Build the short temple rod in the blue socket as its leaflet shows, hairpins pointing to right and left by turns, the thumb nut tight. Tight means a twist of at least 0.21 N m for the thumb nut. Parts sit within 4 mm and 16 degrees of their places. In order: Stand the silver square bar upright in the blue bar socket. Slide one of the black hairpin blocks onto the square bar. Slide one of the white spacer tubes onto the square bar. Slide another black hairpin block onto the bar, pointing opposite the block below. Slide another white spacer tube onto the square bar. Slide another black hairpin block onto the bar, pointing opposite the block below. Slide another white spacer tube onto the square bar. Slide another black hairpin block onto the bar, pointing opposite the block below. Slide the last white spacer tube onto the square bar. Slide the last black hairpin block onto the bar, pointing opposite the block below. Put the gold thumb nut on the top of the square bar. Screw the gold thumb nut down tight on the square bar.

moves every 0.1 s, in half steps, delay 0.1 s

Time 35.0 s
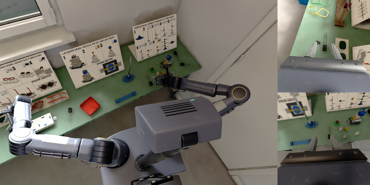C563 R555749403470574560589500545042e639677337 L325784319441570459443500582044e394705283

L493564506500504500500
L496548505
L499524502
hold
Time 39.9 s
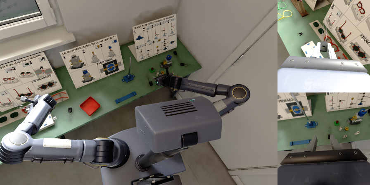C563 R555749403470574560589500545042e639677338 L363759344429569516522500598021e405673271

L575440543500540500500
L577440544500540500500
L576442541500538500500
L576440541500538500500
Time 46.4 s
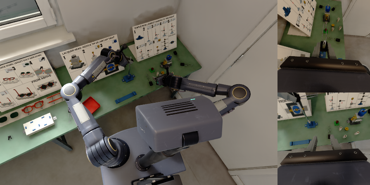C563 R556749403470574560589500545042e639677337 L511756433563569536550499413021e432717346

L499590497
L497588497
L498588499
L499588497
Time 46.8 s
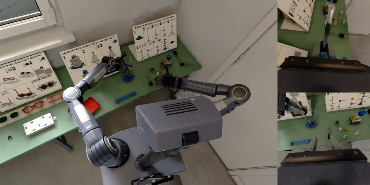C563 R556749403470574560589500545042e639677337 L511773432564568536550499413021e433728345

L498584499
L499574497
L499554497
L499538497500500500519
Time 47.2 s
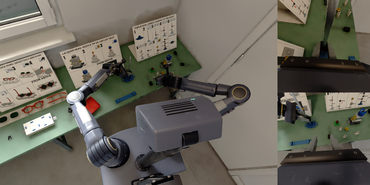C563 R556749403470574560589500545042e639677337 L512791432563569536550499413021e435737345

L498516499
hold
hold
hold
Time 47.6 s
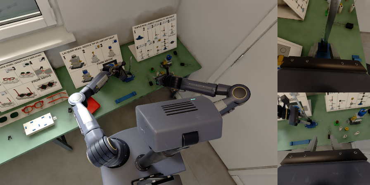C563 R556750403470574560589500545042e639677337 L511793433563569536550499413040e436739345

hold
L499498497
R500502500 L497496497
R511516509500502500500 L483486489
R524536520502506501500 L466474478
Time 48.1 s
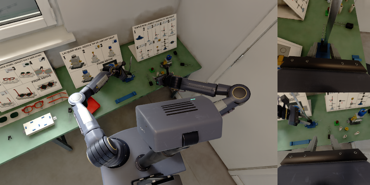C563 R556750403470574560589500545042e640678338 L511793432563569536550499413040e434738344

R540560534502508501500 L449464466500494500500
R552576542502510501500e526580517 L438456456499486502500
R558584549502512501500e526590515 L432452445499474502500
R558586549502512501503e524592510 L428452437497466501500e422422436
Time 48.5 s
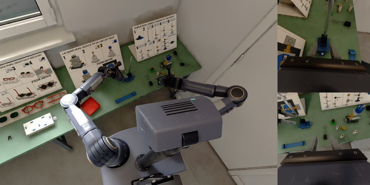C563 R564763411473574562592500539042e645693341 L500785425560569540556500417040e420729335

R558584549502512501500 L426454432497462501500e433408436
R558584549502512501500 L426452432497460501500e444392435
R559582547503512499496 L426452432497460501500e458390433
R554578543504512500495 L427452430496460500504e467402431
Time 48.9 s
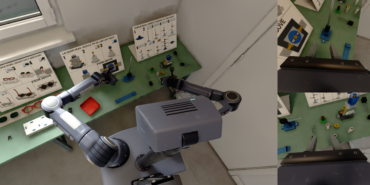C563 R576781422478573565595501532045e648710342 L485776411546570554576500435040e408708321

R542560534 L426452432496460500500e470426425
R529542525502506501505 L424452431497460501500e467444416
R514518512 L424452431497460501500e473458416
L424452431497460501500e481456415
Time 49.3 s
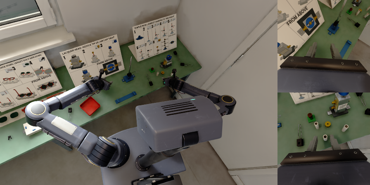C563 R584793429481572567596500526040e648719342 L470766397529572563591499459044e402695304

R501498498 L424452431497460501500e488450413
L423452430497458501500e496446412
L424452431497460501500e505442412
L432456438497464501503e515442420
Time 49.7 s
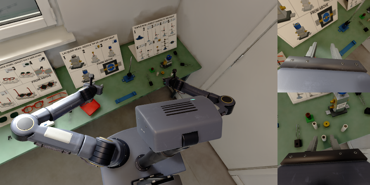C563 R584793429482572567596500526040e648719342 L454756383510573567599500486044e401684286

L445464450497472501500e517450436
L460476465497480501500e515466457
L480488481499488502500
L492494493500494500495
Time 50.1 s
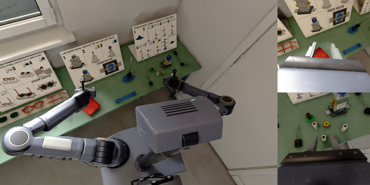C563 R584793429482572567596500526040e648719342 L444750374497574567600500504047e404676276

hold
hold
hold
hold
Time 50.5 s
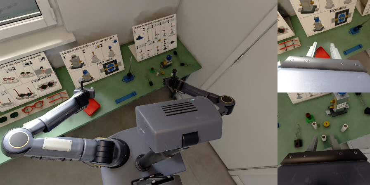C563 R584793429482572567596500526040e648719342 L444750373496574567600500506042e404676276

hold
hold
hold
R498498499
R496498499
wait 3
R499512508
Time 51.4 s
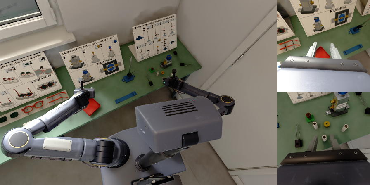C563 R584793429482572567596500526040e648719342 L444750373496574567600500506042e404676276

R497526518
R496536520
R498536514500502500500
R500532506
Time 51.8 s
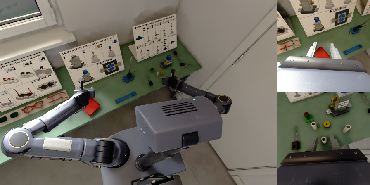C563 R583800433482572567597500526040e646725345 L444750373496574567600500506042e404676276

R500524500
R499516497
hold
hold
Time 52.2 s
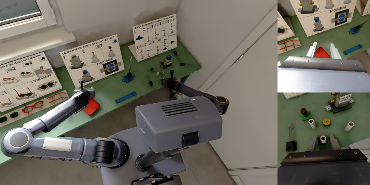C563 R583804433482572567597500525040e646728345 L444750373496574567600500506042e404676276

R501498498500500500460
hold
hold
hold
hold
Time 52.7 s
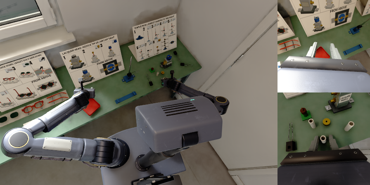C563 R583804433482572567597500525019e646728345 L444750373496574567600500506042e404676276

hold
hold
hold
R500474496
R497450492500498500500
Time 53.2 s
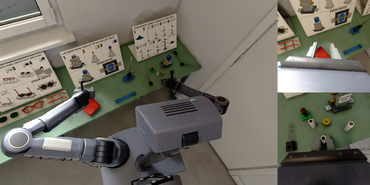C563 R583801433482572567597500526016e646727345 L444750373496574567600500506042e404676276

R476430490500494500500
R451426489500490500500
R429424489500488500500
R416424490500486500500e473450534
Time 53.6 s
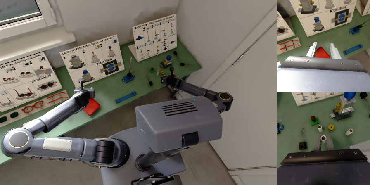C563 R575788431478572566595500531016e644714348 L444750373496574567600500506042e404676276

R409426489500484500500
R412426488500484500500
R412424488500484500500
R412428488500484500500
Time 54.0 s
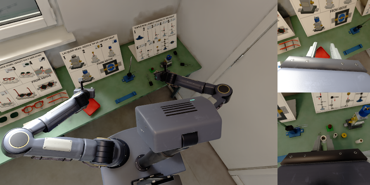C563 R557773429471572563591500541016e637703355 L444750373496574567600500506042e404676276

R412428488500484500500e459456531
R412428488500484500500
R412428488499482502500
R411426490502482501500
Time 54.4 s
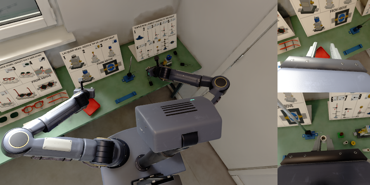C563 R538758427464572559585500552016e628694361 L444750373496574567600500506042e404676276

R412426488502484501500e451466526
R413426486500484500500e451474526
R412426488500484500500e448476527
R412426488500484500500e445476525
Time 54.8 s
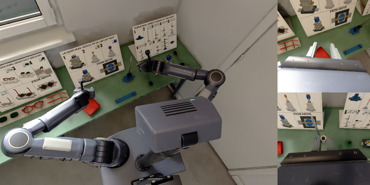C563 R520743425458572555579500561016e618687366 L444750373496574567600500506042e404676276

R415428487501484503500e445480523
R423436488499486502500e449486520
R441448491502488501500e457490517
R457464494500492500500e467494513
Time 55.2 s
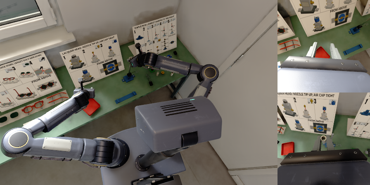C563 R504730423452572550572500569016e607683370 L444750373496574567600500506042e404676276

R480480496e483496506
Re495502502
hold
hold
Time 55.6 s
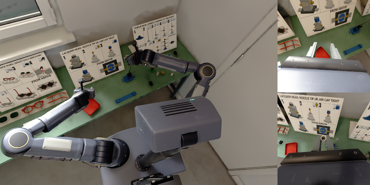C563 R502728422451572549571500570016e605683371 L444750373496574567600500506042e404676276

hold
hold
hold
R501500496
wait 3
R515502517
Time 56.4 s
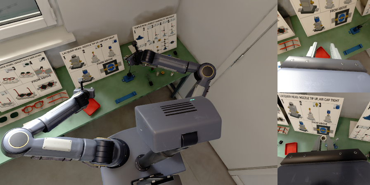C563 R502728422451572549571500570016e606683371 L444750373496574567600500506042e404676276

R527506535
R536510545
R536510545
R528514533
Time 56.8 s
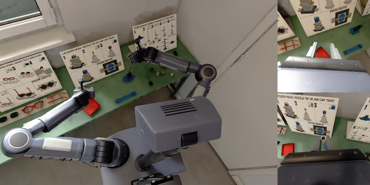C563 R507730430451572549571500570016e609686371 L444750373496574567600500506042e404676276

R518518520
R508522507
R502524501
R501532498
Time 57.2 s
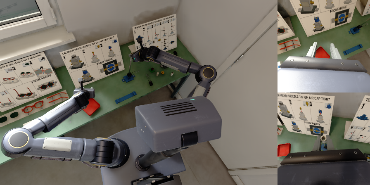C563 R510735433451572549571500570016e610689372 L444750373496574567600500506042e404676276

R501538498
R501554498e502534512
R501568498
R501584496
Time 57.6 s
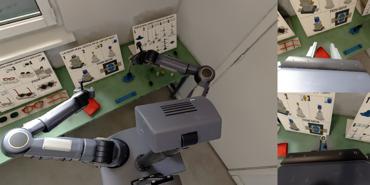C563 R509746434451572549571500570016e610695374 L444750373496574567600500506042e404676276

R501588496
R501590498
R501592498e497562514
R501590498
